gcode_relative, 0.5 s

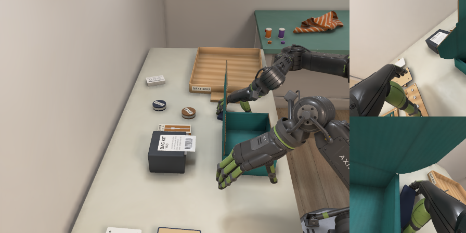R 504 -200 9, 6 2 -100, 88 -48 4, 96, tips 15 -23 116, 21 114 120, 4 115 122, -12 101 121, -28 106 101. L 509 272 181, 0 0 -100, -100 0 0, 96, tips 15 12 123, 21 -106 124, 4 -106 125, -13 -107 122, -28 -104 102. Base. Camera 604 824 748, 10 -81 -58, -99 -9 -4

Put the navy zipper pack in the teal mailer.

T1 G91 G1 X2.2 Y-0.2 Z3.2 A-0.8 B-1.2 C0.0 S96.0
T1 M100 (thumb) 0.0 14.0 5.1
T1 M100 (index) 0.1 -10.3 4.4
T1 M100 (middle) -0.1 -4.2 0.8
T1 M100 (ring) -0.1 2.9 0.0
T1 M100 (little) -0.3 -1.1 0.4
